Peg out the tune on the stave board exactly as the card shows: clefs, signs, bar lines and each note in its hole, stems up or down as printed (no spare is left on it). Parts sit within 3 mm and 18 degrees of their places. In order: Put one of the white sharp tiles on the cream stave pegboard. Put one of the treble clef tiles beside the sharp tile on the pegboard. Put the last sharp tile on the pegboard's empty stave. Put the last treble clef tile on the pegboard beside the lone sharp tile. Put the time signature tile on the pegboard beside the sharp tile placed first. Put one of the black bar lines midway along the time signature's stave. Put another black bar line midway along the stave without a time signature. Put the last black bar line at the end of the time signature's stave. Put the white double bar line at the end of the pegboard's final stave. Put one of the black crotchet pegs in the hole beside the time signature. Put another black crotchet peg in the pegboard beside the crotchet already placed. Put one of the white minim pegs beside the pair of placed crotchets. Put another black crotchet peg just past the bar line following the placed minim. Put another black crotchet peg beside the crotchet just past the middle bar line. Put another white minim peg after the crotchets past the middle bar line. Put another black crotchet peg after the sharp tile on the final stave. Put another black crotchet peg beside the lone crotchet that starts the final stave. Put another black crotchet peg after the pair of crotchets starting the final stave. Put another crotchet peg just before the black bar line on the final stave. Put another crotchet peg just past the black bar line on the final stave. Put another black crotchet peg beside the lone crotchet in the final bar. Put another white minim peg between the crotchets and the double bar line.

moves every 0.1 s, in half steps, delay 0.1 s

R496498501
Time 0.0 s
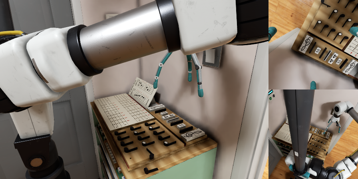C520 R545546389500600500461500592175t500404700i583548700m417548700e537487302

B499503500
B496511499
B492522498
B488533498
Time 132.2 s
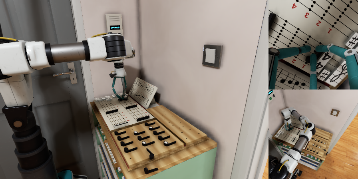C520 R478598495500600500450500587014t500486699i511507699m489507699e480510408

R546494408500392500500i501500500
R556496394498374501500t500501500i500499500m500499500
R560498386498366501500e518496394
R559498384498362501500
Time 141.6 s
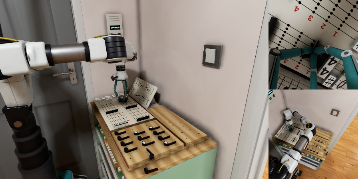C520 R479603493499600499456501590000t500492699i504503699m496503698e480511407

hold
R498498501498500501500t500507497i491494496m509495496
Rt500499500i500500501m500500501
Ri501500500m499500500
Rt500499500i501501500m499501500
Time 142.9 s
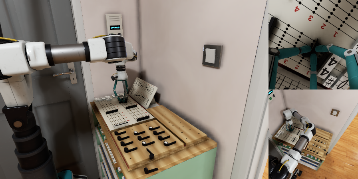C520 R479603493498600498456501590011t500488699i510507699m490506699e480511407

R496478501t500499500m499500500
R496474501
R502478499t500504500i496497500m503498500
R510488499501500497500
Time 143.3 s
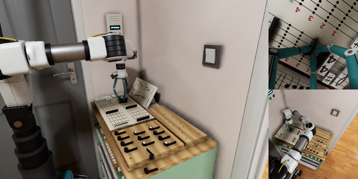C520 R479600493498600498456501590013t500487699i511507699m489507699e480509407

R518494496
R521498495503500497500t500504500i496497500m503498500
R518498496t500504500i496498500
R512502498t500504500i496498500m503498500
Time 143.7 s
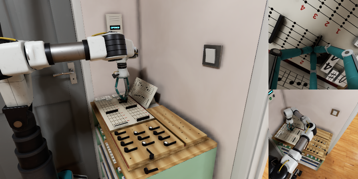C520 R482599492500600499456501590002t500493699i506503700m493504699e481509405

R504506501t500504500m503498501
R500510500500504500500m504498500
R498514501500506500500t500502499m502499499
R498516501500508500500t500506498i492495497m506496497
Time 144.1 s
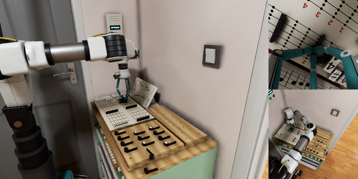C520 R483600492500600500457500590000t500495700i505504700m494504700e481509405

R496514501500508500500m506496497
R498514501
R498516501t500511496i486492494m512493495
Rt500516493i479488490m519489491
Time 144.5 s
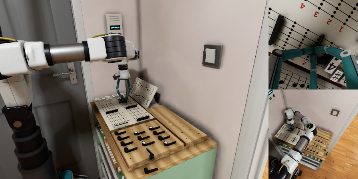C520 R483601492500600500461500592000t500495700i505503700m495503699e481510405

Rt500517493m520488491
R498514501
Rt500516494m519489491
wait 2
R498510501
R498506501t500515494
R498500501t500509496i486491494m513493494
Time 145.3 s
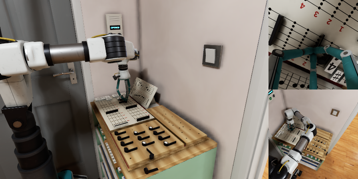C520 R483601492500600500461500592000t500496699i504503699m495503699e481510405

R497492499t500499499i499499498m501499498
R499484496499498498500t500491500i507504500m493504500
R499476492499492498500t500496501i504502501m497502501
R507476478500474500500t500493501i507504501m494504501
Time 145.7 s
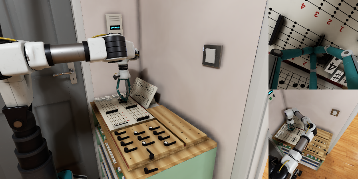C520 R483601492500600499461500592001t500493699i505503698m494503698e481510405

R517482458500454500500t500496501m496502501
R530490433500426500500t500496500i504502500
R538494413500404500500
R544496400500388500500
